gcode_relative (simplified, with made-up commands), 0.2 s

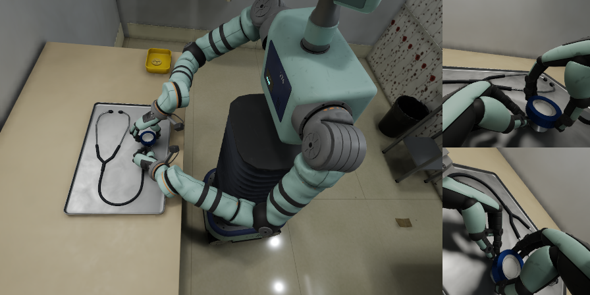R 468 -23 841, 0 0 -100, 100 7 0, 46, tips 13 9 105, 18 68 105, 3 68 105. L 474 12 821, -9 -83 -54, -99 11 0, 0, tips 13 -35 105, 14 -47 106, 5 -38 52. Base. Camera 396 479 1561, -20 -51 -83, -98 16 13

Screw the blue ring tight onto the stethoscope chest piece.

T1 G91 G1 X0.0 Y0.4 Z-0.6 A0.1 B0.0 C0.8 S47.8
T1 M100 (thumb) 0.1 -7.2 0.0
T1 M100 (index) 0.5 5.5 0.1
T1 M100 (middle) -0.1 3.1 0.0
